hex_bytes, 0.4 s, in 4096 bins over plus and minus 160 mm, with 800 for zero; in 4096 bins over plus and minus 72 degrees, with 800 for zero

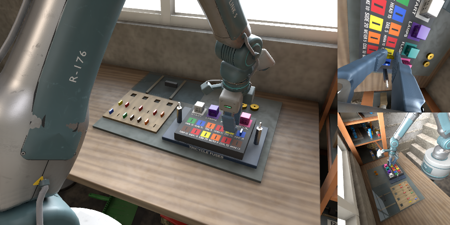R 165 482 587, 10 98 19, 44 -22 87, 17. Base. Camera 559, -2 60 80, 100 4 0

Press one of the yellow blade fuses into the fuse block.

8027FA80B800800800FF1800800800
